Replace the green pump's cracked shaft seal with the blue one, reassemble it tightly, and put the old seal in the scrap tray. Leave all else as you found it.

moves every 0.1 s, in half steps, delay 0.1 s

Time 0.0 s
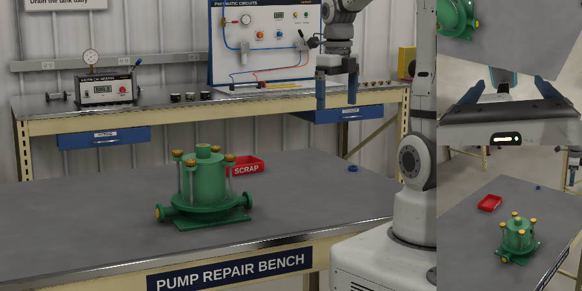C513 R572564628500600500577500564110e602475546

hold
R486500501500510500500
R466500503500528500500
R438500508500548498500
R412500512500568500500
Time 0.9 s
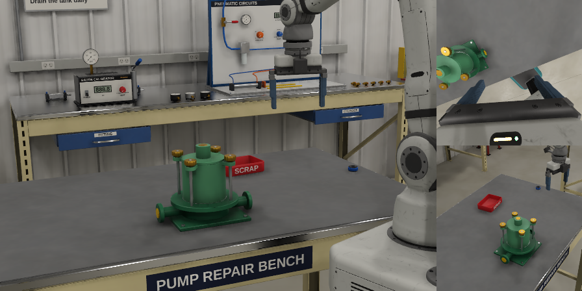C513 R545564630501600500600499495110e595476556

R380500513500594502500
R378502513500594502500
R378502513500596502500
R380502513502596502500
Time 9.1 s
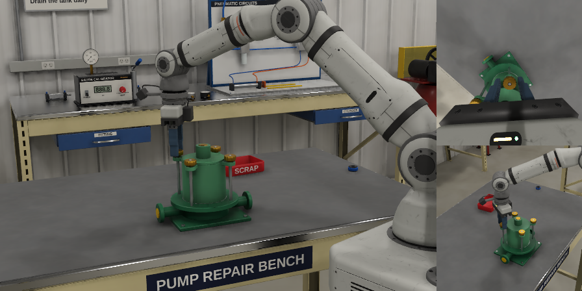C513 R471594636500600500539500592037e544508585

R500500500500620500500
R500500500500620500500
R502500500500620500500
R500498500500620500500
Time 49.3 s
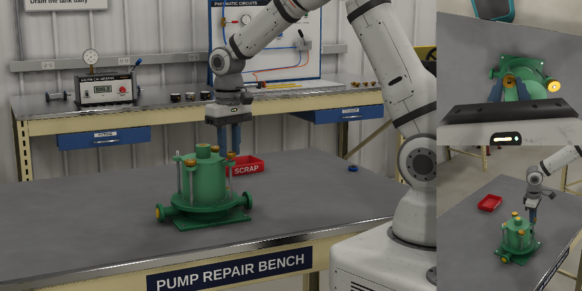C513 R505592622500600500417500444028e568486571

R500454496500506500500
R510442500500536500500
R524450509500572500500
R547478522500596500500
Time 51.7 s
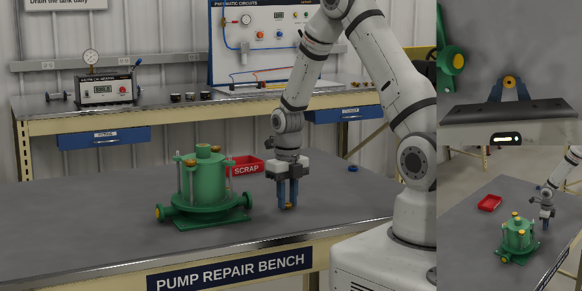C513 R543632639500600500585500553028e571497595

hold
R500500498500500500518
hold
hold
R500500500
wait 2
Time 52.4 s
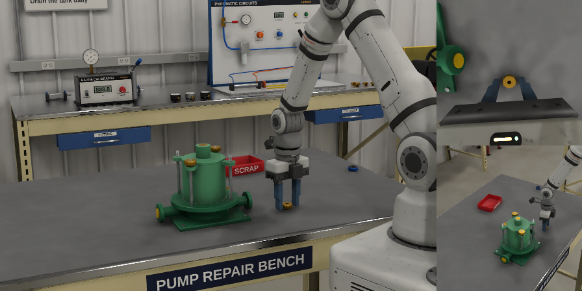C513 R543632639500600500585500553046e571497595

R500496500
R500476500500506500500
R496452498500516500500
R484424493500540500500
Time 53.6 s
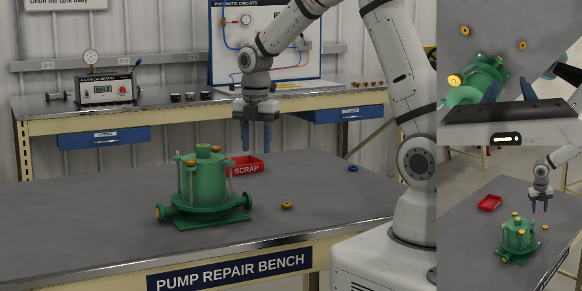C513 R520590629500600500586500449046e576484572

R396450458500588502500
R390468456500588502500
R388484454500586502500
R390504454500586502500
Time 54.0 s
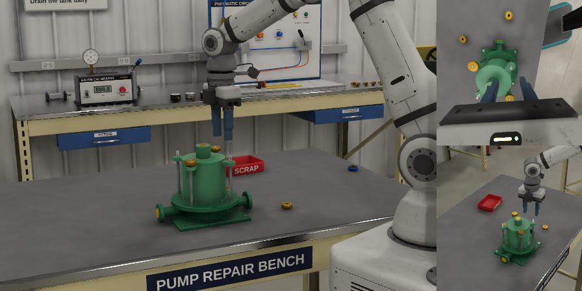C513 R498580620500600500540500408046e569485569

R398522458500586502500
R433544473498570502500
R469562487500550502500
R494558498500528500500
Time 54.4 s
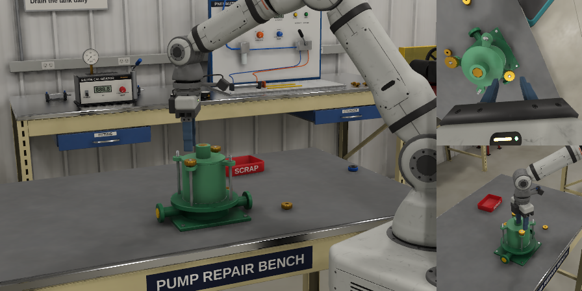C513 R481588612500600500483500402046e555493570

R500542498500510500472
R500522500
hold
hold
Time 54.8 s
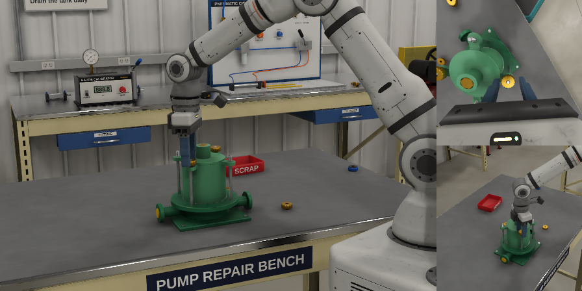C513 R480594612500600500478500402035e553494571

hold
hold
hold
hold
R500500496500452500500
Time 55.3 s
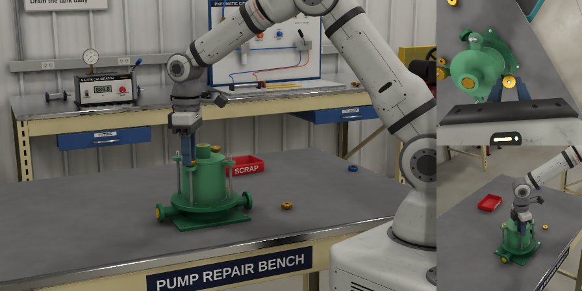C513 R480594612500600500478500402029e553494571

R500500496500402500500
R500500498500380500500
R500500498498378500500
R500500500498380500500
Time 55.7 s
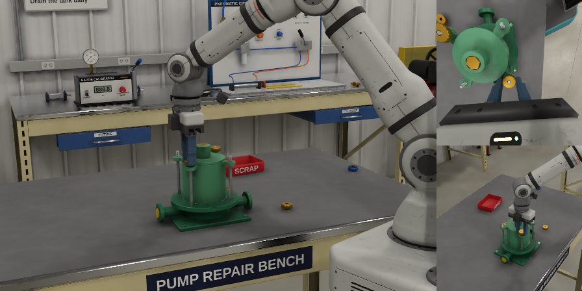C513 R481594612500600500543500410029e553494571

R498498500500380500500
R498498502500380500500
R496498502500380500500
R496498504500380498500
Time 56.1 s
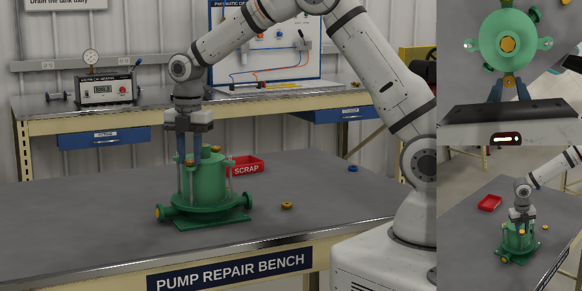C513 R481594611500600500597500475029e553494571

R494498504500378498500
R494498504500378500500
R492498504500380502500
R490498502500380502500
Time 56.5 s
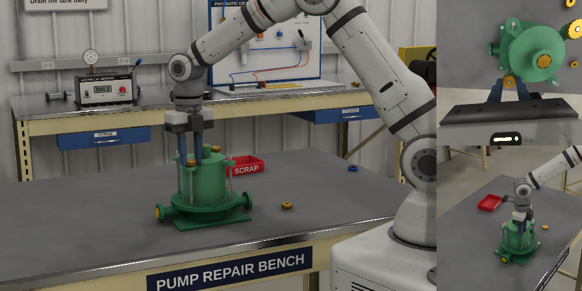C513 R482594611501600499581500558029e553494571

R490498502500380502500
R490498502500380502500
R488498500500378502500
R488498498498378504500
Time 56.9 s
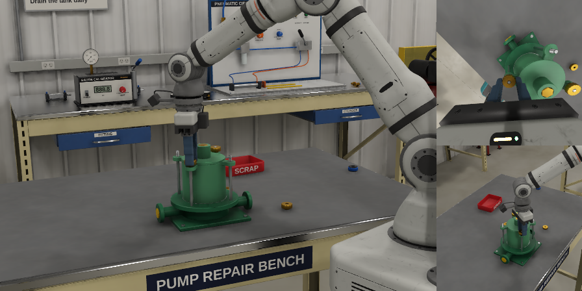C513 R482594612502600500508500600029e553494571

R488498498498380504500
R488498496498380502500
R490498496498380502500
R490498494498380502500
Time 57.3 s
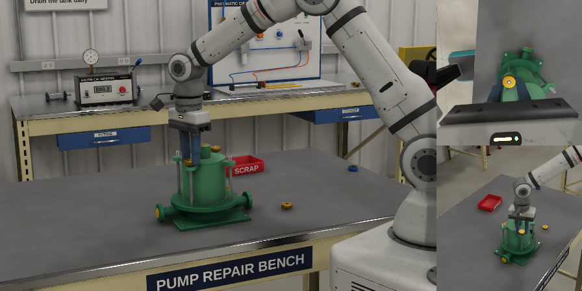C513 R482594612501600501429500570029e553494571

R490498494498378502500
R492498494498378500500
R492498494498380500500
R494498492498380500500
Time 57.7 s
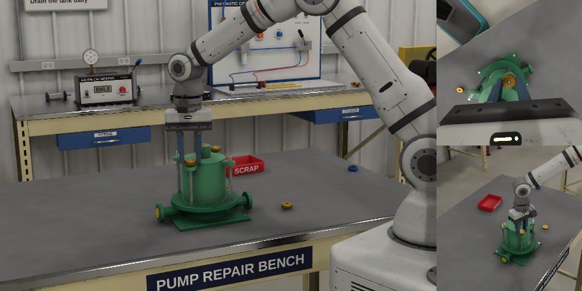C513 R481593613500600501401500490029e553494571

R494498494498388500510
R496498494498428500508
R496500494498472500500
hold
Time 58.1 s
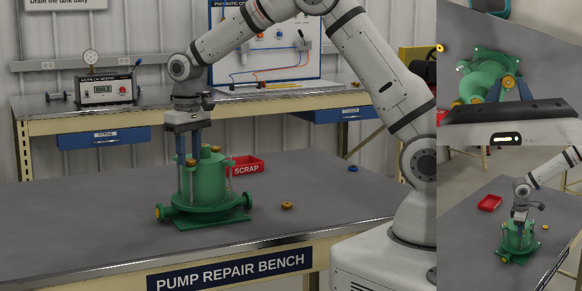C513 R480593612500600500426500432039e553494571

R502500500500508500500
R500498500500548500500
R500498500500592500500
R500500500500616500500
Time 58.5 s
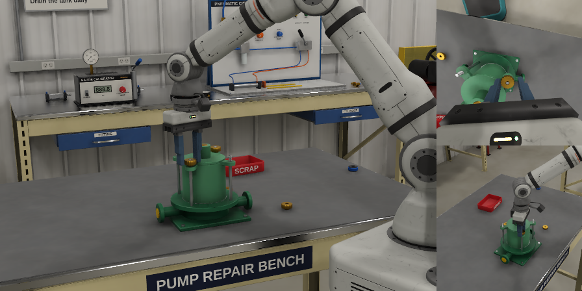C513 R480593612500600500413500450037e553494571

R502500500500620500500
R500500498500620500500
R500500500500620500500
R500500500502620500500
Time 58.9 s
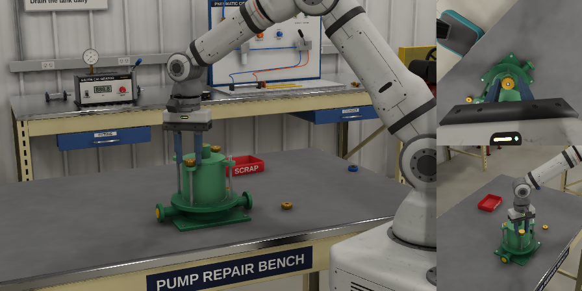C513 R480593612500600500406500534037e553494571

R500498500502620500500
R500498500500620500500
R500500500500620500500
R500500500500620500500
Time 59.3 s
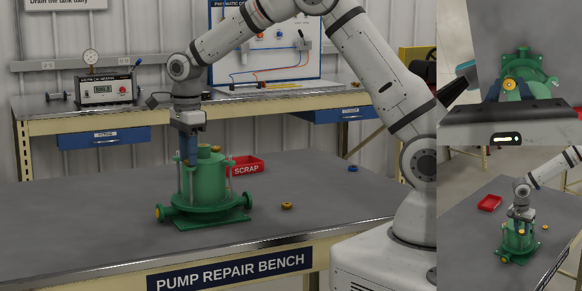C513 R480593612500600500476500597037e553494571

R500500500500620502500
R502498500500620502500
R502500500500620500500
R500500500500620500500
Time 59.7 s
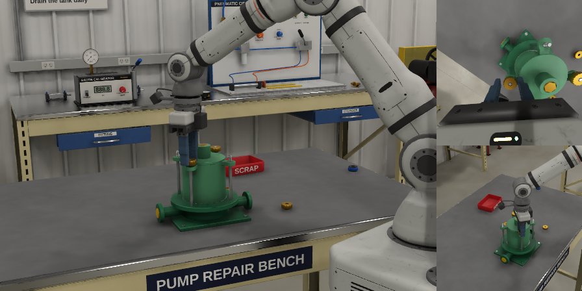C513 R481593612500600500559500581037e553494571

R498500500500620500500
R500498500500620500500
R502498500500620500500
R500500498500620500500
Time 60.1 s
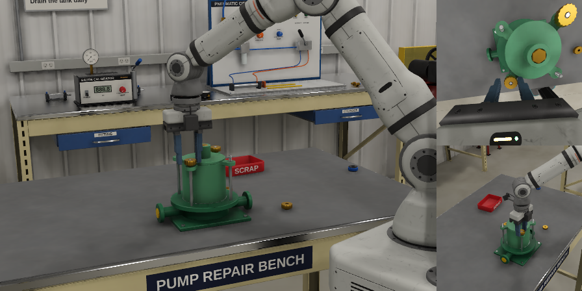C513 R480593612500600500600500507037e553494571

R500500500500620500500
R500500500500618500500
R500500500500612502481
R500500500500572500500
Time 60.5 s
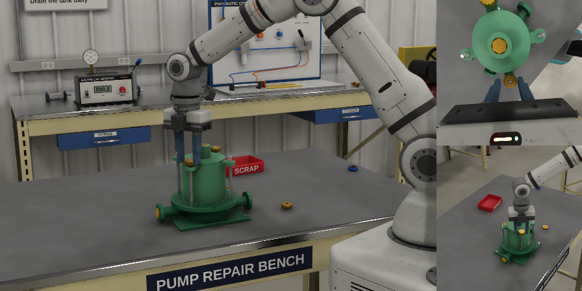C513 R480593612500600500571500430037e553494571

R500498500500528500500
hold
hold
hold
R498498502502450502500
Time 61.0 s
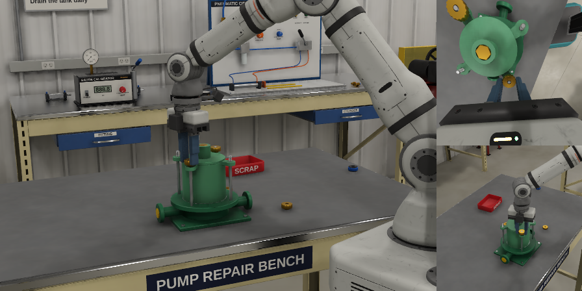C513 R481593612500600499562499421029e553494571

R498498502502402502500
R498498502500380500500
R496498502500378500500
R496498504500376502500
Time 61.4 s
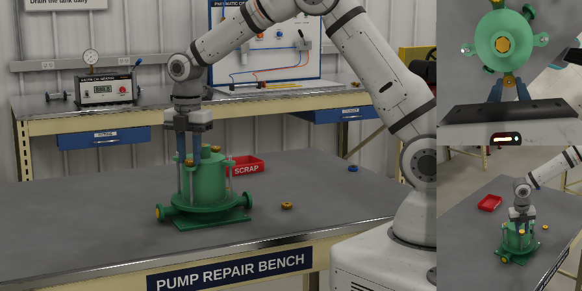C513 R481593611501600500597499475029e553494571

R494498504500376502500
R494498504500378500500
R492498504500378502500
R492498502500378502500
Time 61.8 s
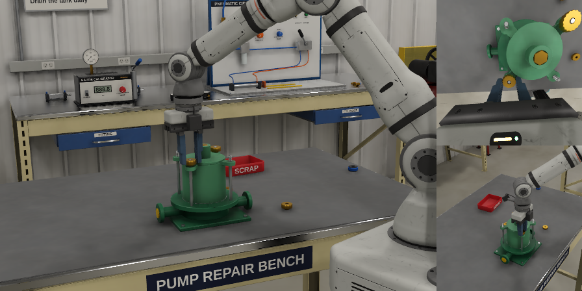C513 R482593611501600499582500558029e553494571

R490498502500376502500
R490498502500376502500
R488498500500376504500
R488498498500378504500
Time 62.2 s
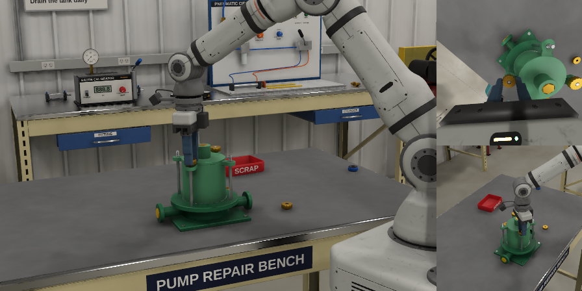C513 R482593612502600500519500598029e553494571

R492498498500378502500
R492498498500378502500
R492498498500376502500
R492498498498376502500
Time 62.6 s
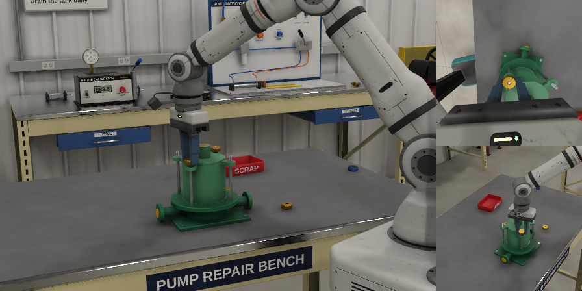C513 R481593612501600500429500571028e553494571

R492498496498376500500
R494498496498378500500
R494498496500378500500
R494498496498378500500
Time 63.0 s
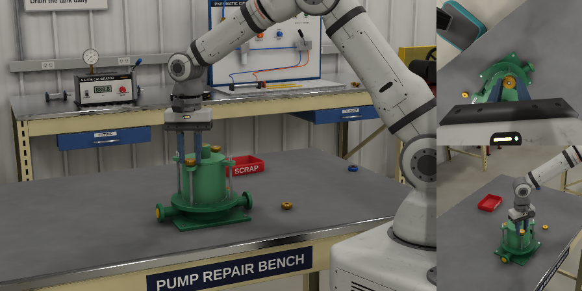C513 R481593612501600500400501502028e553494571

R494498496498384500510
R494498498500424500509
hold
hold
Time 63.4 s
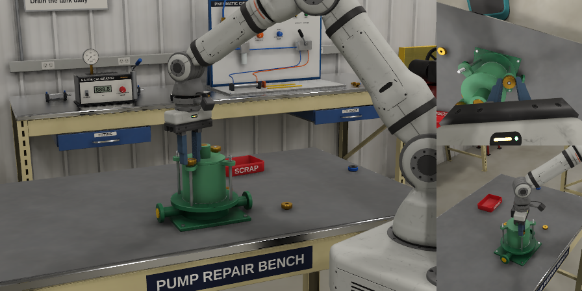C513 R481593612500600501426501433035e553494571

R500500500498506500500
R502500500500546502500
R500500498500592502500
R500498498500616500500
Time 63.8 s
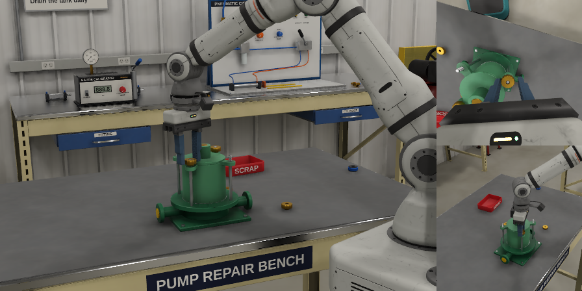C513 R480593612500600500413500450037e553494571

R500498500500620500500
R500500500500620500500
R502500500500620500500
R500500500500620500500
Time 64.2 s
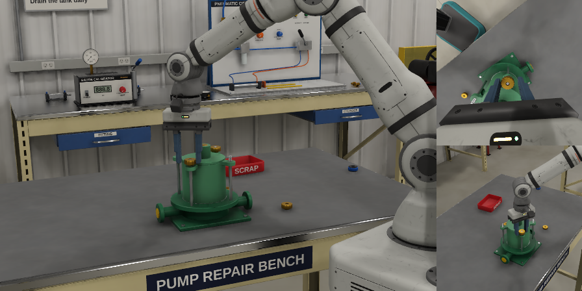C513 R480593612500600500403500524037e553494571

R500500500500620500500
R500500500500618500500
R500498500500618500500
R500498500500620500500
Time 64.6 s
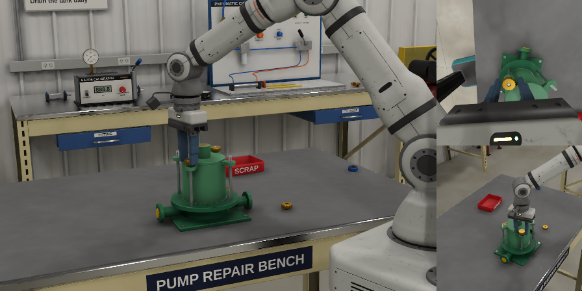C513 R480593612500600500465500594037e553494571

R500500500500620500500
R502500500500620500500
R502500500500620500500
R500500500500620500500
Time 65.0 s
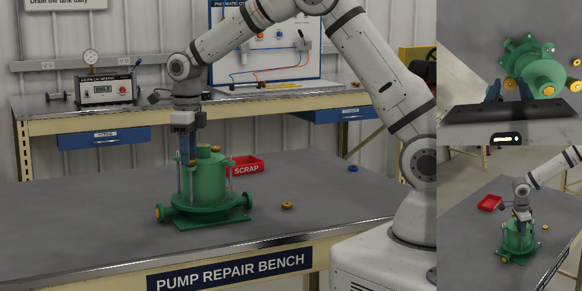C513 R480593612500600500549500587037e553494571

R500500500500620500500
R500500500502620500500
R500498498502620500500
R500498498500620502500
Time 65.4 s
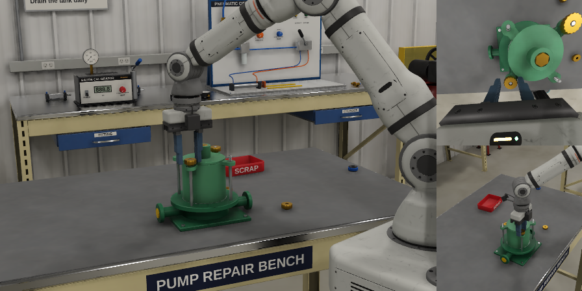C513 R480593612500600500596500529037e553494571

R500500500500620502500
R500500502500620500500
R500500500500612500481
R500500498500572500500
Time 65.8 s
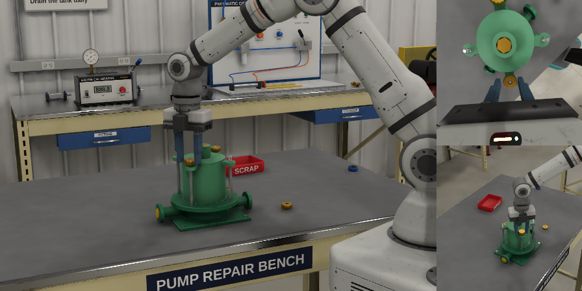C513 R480593612500600500577500437037e553494571

hold
R498498502
hold
hold
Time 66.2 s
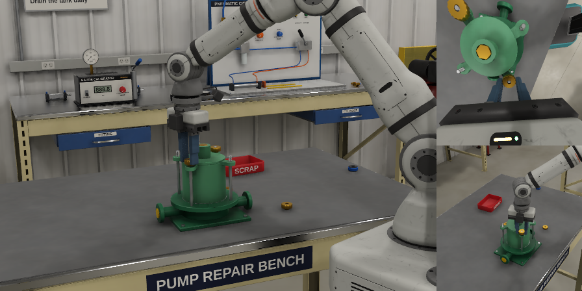C513 R481593612500600500562500422028e553494571

R498498502500452500500
R498498502500404500500
R498498502500380500500
R496498502500378500500
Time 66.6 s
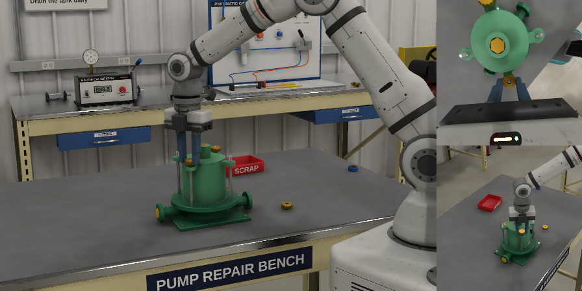C513 R481593611500600500589500455028e553494571

R496498504500378500500
R494498504500376500500
R494498504500376500500
R492498504500378500500
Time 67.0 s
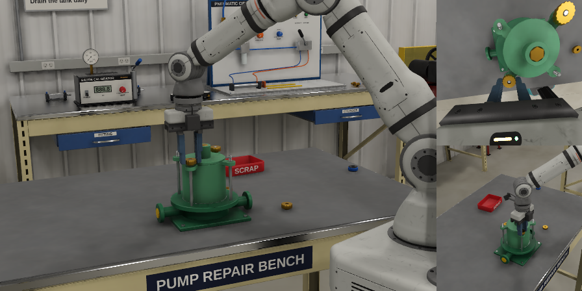C513 R482593611501600500587500549028e553494571

R490498502500378502500
R490498502500378502500
R490498502500376502500
R488498500500376502500
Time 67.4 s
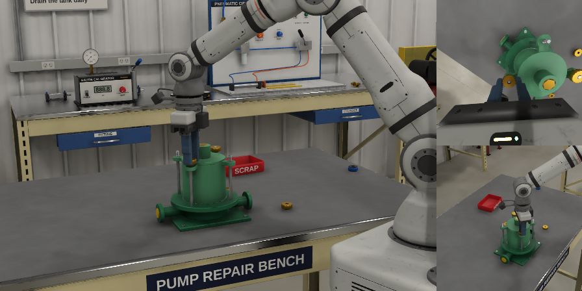C513 R482593612501600500530500595028e553494571

R488498498500378502500
R488498498498378502500
R488498496498376502500
R488498496498376502500
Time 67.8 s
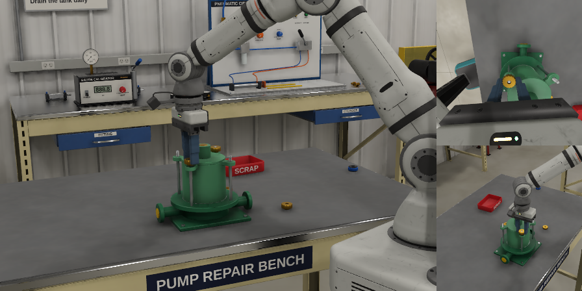C513 R482593612501600501446500584028e553494571

R490498494498378502500
R490498494498378502500
R492498492496378500500
R492498492496378500500
